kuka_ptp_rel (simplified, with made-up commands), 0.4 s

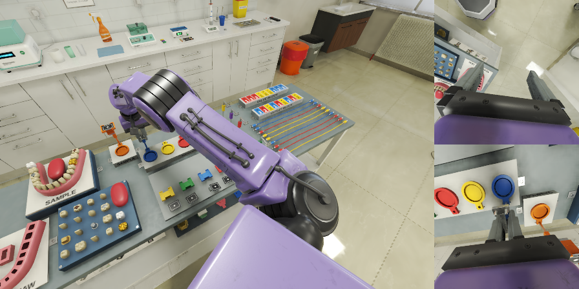R joints 116 -5 -16 57 36 -65 28, 662 -291 104, 8 -3 -100, 38 93 0, 13. L joints 161 -17 -50 107 52 -89 -29, 380 448 343, 0 0 -100, 0 100 0, 94. Torso joints 826. Base. Head -53 48. Camera 98 -62 650, 40 -53 -75, -80 -61 0

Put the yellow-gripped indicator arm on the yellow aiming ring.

R: PTP_REL {A1 -0.29, A2 0.06, A3 0.03, A4 -0.26, A5 -0.06, A6 -0.02, A7 0.06}
R: GRIP(35.9)
